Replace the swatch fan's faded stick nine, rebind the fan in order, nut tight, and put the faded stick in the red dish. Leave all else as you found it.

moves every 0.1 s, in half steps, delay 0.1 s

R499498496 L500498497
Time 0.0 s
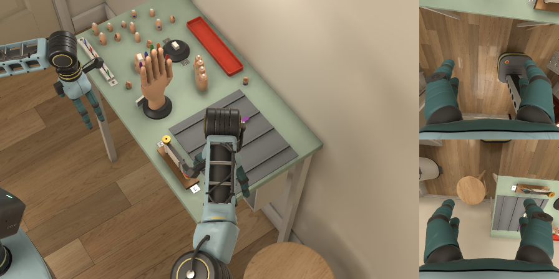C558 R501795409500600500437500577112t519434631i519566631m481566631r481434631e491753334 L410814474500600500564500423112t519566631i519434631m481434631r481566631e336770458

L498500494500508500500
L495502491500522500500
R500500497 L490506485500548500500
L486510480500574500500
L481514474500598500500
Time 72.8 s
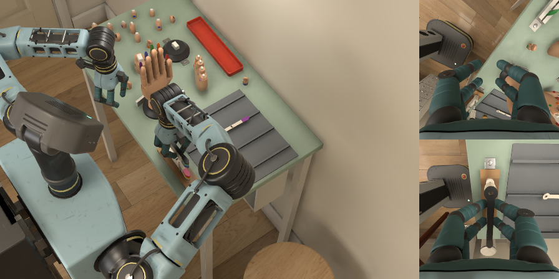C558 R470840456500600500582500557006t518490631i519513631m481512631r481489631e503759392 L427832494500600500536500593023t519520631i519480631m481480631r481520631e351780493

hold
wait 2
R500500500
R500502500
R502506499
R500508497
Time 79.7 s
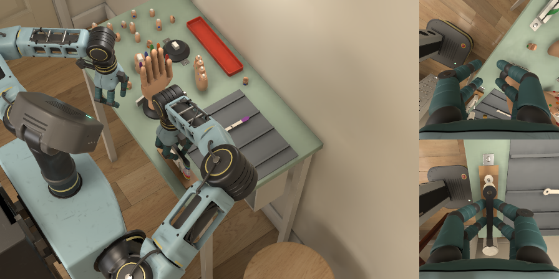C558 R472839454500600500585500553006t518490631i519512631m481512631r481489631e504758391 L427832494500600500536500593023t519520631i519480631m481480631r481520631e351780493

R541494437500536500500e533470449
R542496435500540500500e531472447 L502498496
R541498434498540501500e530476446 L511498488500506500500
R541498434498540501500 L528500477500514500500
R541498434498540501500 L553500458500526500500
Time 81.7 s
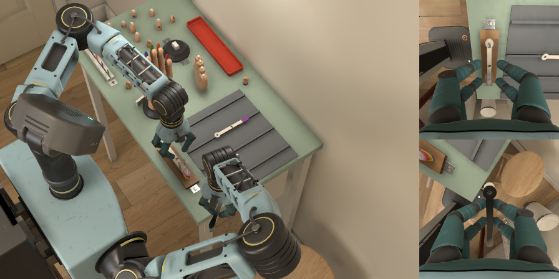C558 R501837411500600500593500464006t518490631i519512631m481512631r481489631e520745347 L471839456499600500583500556023t519520631i519480631m481480631r481520631e411770502

hold
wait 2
R499498498500502500500 Le503484497
L499500498500502500500e508456491
Le510424481
R499500498 Le512406471
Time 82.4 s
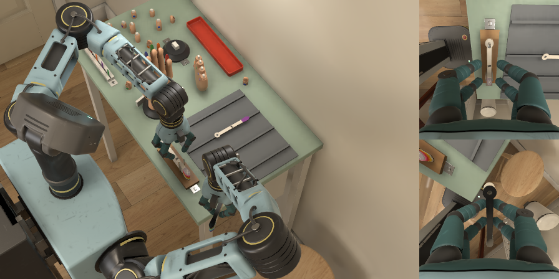C558 R501837411500600500593500464006t518490631i519512631m481512631r481489631e520745347 L471839456500600500583500556023t519520631i519480631m481480631r481520631e412768502

Le515400462
L499496498e517400455
Le519406448
Le514430457
L498498501
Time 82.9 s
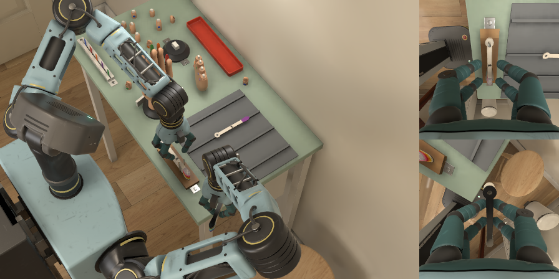C558 R501837411500600500593500464006t518490631i519512631m481512631r481489631e520745347 L471839456499600500583501555023t519520631i519480631m481480631r481520631e415749494

hold
hold
hold
hold
L499514498502498499500e505516509
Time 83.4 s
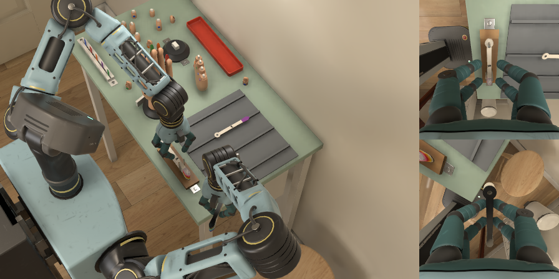C558 R501837411500600500593500464006t518490631i519512631m481512631r481489631e520745347 L471839456499600500583500555023t519520631i519480631m481480631r481520631e416744491

L499530498e509532516
L497546500e514548522
L498552501499498498500e514554522
L497548500e511550519
L499540498e509540514
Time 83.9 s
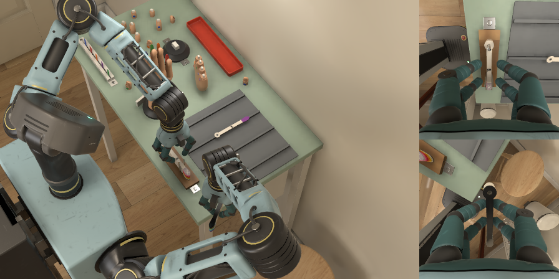C558 R501837411500600500593500464006t518490631i519512631m481512631r481489631e520745347 L471845456500600500583500556023t519520631i519480631m481480631r481520631e417750494

L499524498e506528508
L499512498502500499500t500495500i500505500m500505500r500495500e504516505
hold
Lt500495500
Lt500495500i500505500m500505500r500495500
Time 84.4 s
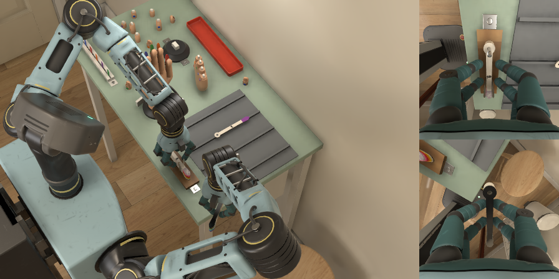C558 R501837411500600500593500464006t518490631i519512631m481512631r481489631e520745347 L471850456500600500583500556016t519516631i519484631m481484631r481516631e419755496

Lt500495500i500505500m500505500r500495500
Lt500495500
Lt500495500i500505500m500505500r500495500
Lt500499499i500503499m500502499r500498499
L499498498t500497498i500505498m500505498r500495498
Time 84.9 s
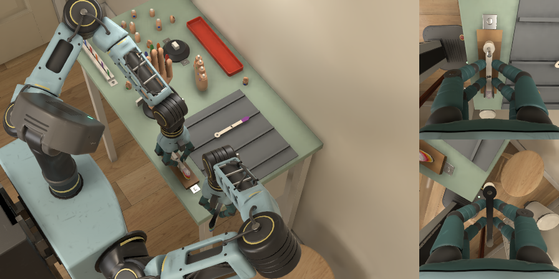C558 R501837411500600500593500464006t518490631i519512631m481512631r481489631e520745347 L471850456500600500583499557007t519511632i519488631m481488631r481512631e419755496

L499494498
L499486498r500496498e492506506
L499482498e489510509
L497480500e488512510
Le492510506
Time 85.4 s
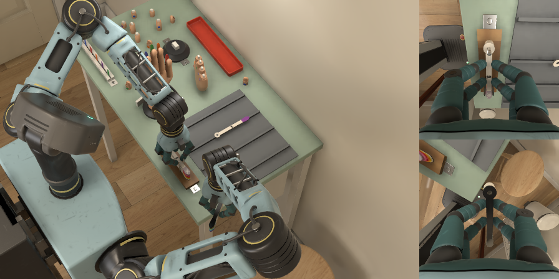C558 R501837411500600500593500464006t518490631i519512631m481512631r481489631e520745347 L471849456501600500582499557006t519511631i519488631m481488631r481511631e418756496

hold
L499498498
hold
L499498498
hold
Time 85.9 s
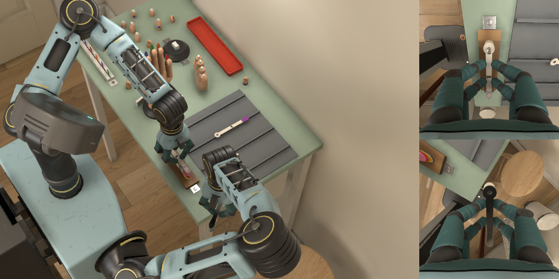C558 R501837411500600500593500464006t518490631i519512631m481512631r481489631e520745347 L471847456500600500582499557006t519511631i519488631m481488631r481511631e416757497

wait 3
L497500500
hold
hold
L499486498
L500472500
L506458500
